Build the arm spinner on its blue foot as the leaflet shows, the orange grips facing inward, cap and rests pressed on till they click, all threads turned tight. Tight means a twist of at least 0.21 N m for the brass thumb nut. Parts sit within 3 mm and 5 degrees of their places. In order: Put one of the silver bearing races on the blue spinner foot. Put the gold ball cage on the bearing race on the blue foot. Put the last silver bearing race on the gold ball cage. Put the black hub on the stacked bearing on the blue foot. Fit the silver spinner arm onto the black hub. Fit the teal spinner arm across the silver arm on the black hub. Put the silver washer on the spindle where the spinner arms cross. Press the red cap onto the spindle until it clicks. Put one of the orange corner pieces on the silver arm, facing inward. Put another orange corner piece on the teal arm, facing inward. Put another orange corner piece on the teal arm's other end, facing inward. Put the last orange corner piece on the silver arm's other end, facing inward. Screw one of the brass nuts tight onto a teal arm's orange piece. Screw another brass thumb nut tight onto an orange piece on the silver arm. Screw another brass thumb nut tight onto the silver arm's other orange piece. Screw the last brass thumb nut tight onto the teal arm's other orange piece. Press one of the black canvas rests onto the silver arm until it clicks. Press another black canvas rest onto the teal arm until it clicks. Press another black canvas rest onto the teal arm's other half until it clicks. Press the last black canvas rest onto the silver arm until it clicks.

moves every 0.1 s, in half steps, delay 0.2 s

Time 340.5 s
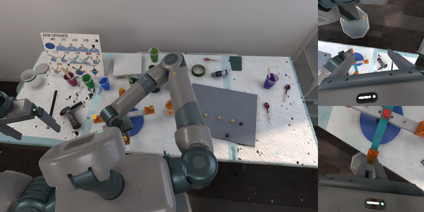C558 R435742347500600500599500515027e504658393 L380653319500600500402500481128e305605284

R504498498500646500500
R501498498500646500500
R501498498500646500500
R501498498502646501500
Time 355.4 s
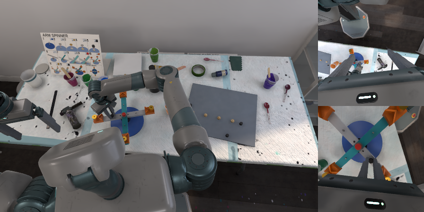C558 R411747384500600500435500424017e496672390 L380653319500600500402500481128e306605284

hold
hold
R503506499
R503512499
R504518498
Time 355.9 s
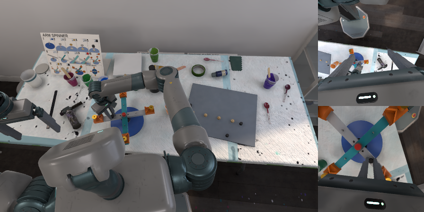C558 R411748384500600500435500424017e496673389 L380653319500600500402500481128e306605284

R504522498
hold
hold
R505508499
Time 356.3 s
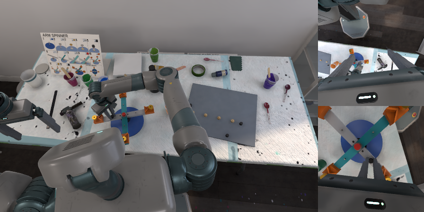C558 R411749384500600500435500424017e495674389 L380653319500600500402500481128e305605284

R505500499
R505492499
R505488499
R505488499
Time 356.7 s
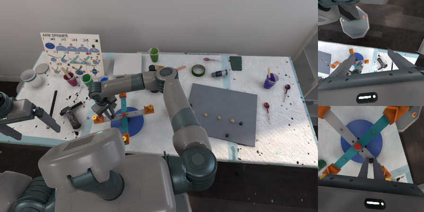C558 R411749384500600500435500424017e495674389 L380654319500600500402500481128e305605285

hold
hold
hold
R504494498
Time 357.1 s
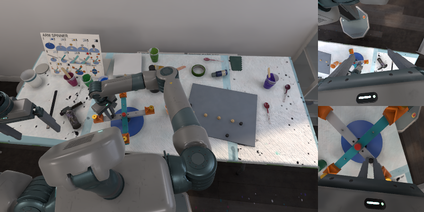C558 R411749384500600500435500424017e496673389 L380653319500600500402500481128e306605284

R503496499500500500513
R503498499
hold
hold
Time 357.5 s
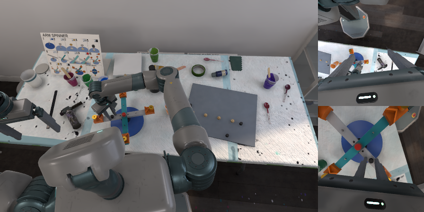C558 R411748384500600500435500424030e496673389 L380653319500600500402500481128e306605284

R501498498
R502486497
R504470498
R512448503
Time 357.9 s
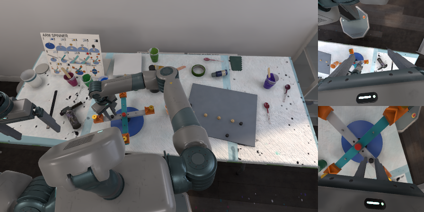C558 R411748384500600500435500424030e496673389 L380653319500600500402500481128e306605284

R529430510e525456513
R566424525e561452518
R606428542e600452520
R638446554e630462517
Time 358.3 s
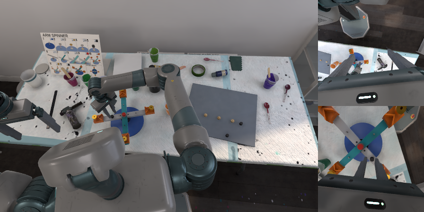C558 R414739386500600500435500424030e500668391 L380653319500600500402500481128e306605284

R657464561
R666480561
R669490561
R670494559
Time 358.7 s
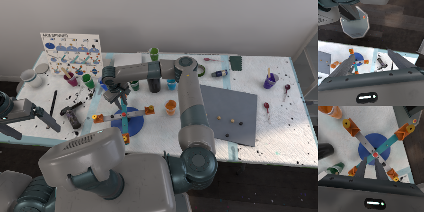C558 R436732395499600500435500424030e522663393 L380653319500600500402500481128e306605284

R671498553e655488471
R674498547
R676498540501500498500
R678498533
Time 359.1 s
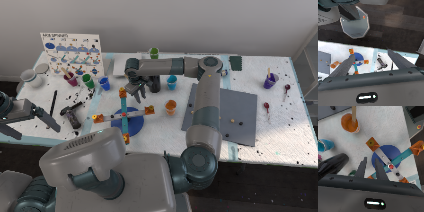C558 R462732404499600500435500424030e546661390 L380653319500600500402500481128e305606284

R679500527
R681500521
R679504516e630492421
R677518512e621492418
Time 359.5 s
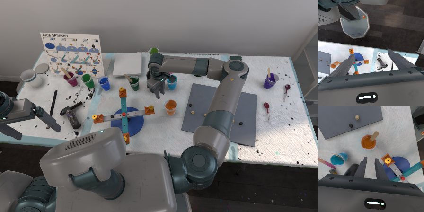C558 R489732409500600500435500424030e570660380 L380653319500600500402500481128e305606284

R672536509
R652566506
R630592505
R593612504
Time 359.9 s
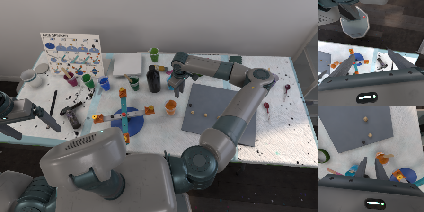C558 R516737412500600500435500424030e588660367 L380653319500600500402500481128e305606284

R561616503
R532606501
R515590498
R507570497
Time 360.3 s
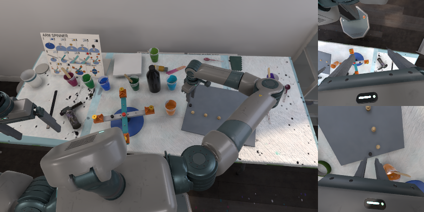C558 R528754413500600500435500424030e593667361 L380653319500600500402500481128e305606284

R501550498
hold
R498514499
hold
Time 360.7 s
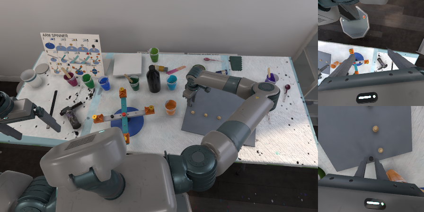C558 R529764412500600500435500424030e592671361 L380653319500600500402500481128e305605284

R499500497
hold
hold
hold
hold
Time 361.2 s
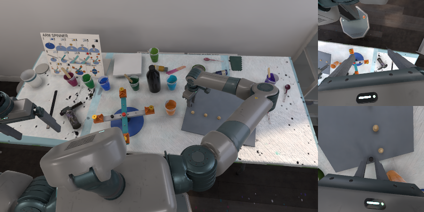C558 R529764412500600500435500424030e592671361 L380653319500600500402500481128e305605284

R498498499
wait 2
R498508499
R498520499
R498526499e491508507
R498524499e491506507
hold
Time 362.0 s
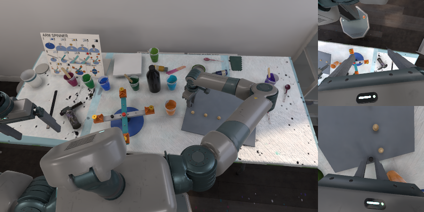C558 R528766412500600500435500424030e592672362 L380653319500600500402500481128e305605284

hold
R501502498
hold
hold
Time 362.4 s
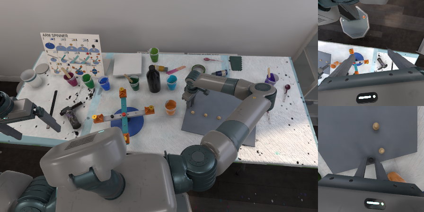C558 R528769413500600500435500424030e591673362 L380653319500600500402500481128e305605284

hold
hold
R500498496500500500470
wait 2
R501498498
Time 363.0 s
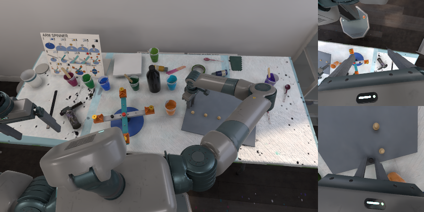C558 R528769412500600500435500424017e591673362 L380653319500600500402500481128e305605284

R501496498
R501484498
R500468500
R498442499
R494416499
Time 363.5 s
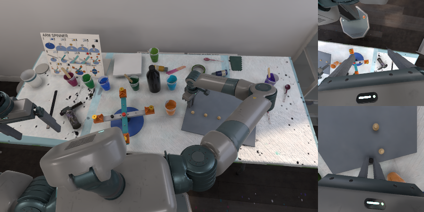C558 R528768412500600500435500424017e591673362 L380653319500600500402500481128e305605284

R483384497
R465360496
R433354495e475444534
R402364493
